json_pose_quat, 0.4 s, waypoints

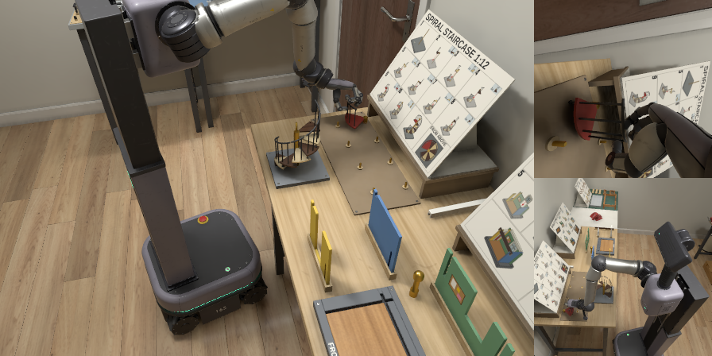R 530 -228 81, 6 -59 -80, 95 -20 22, 12, tips 14 22 90, 14 57 92, 5 36 62, -9 34 55. Base. Camera -174 -1185 856, 29 69 -67, 90 -43 -5
{"arm": {"position": [0.530, -0.228, 0.081], "rotation": [0.268, 0.759, 0.571, -0.162], "gripper": 0.012, "thumb": [0.014, 0.022, 0.090], "index": [0.014, 0.057, 0.092], "middle": [0.005, 0.036, 0.062], "ring": [-0.009, 0.034, 0.055]}, "base": [0.000, 0.000, 0.000]}

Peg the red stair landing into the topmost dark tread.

{"arm": {"position": [0.530, -0.227, 0.081], "gripper": 0.005, "thumb": [0.015, 0.027, 0.090], "index": [0.015, 0.052, 0.092]}}
